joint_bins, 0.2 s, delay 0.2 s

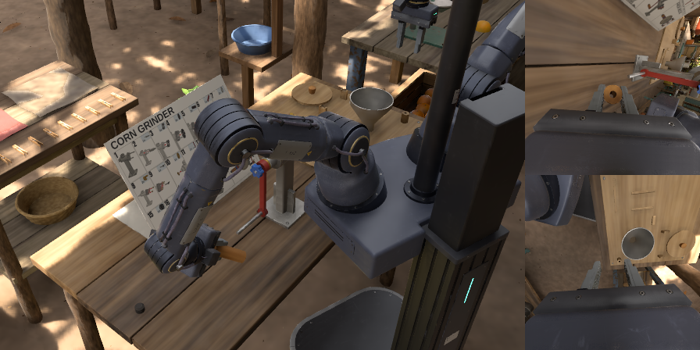R joints 76 34 112 117 135 -94 -62, 316 -235 1149, 0 0 -100, 94 35 0, 42. L joints 106 41 22 99 8 66 -71, 138 464 885, 34 -66 -67, 25 -62 74, 27. Torso joints 597. Base. Camera -682 829 1856, 66 -39 -64, -52 -86 -1

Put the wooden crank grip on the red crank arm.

128 128 128 128 128 128 128 98 122 133 118 122 140 135 165 2 128 128 128 128
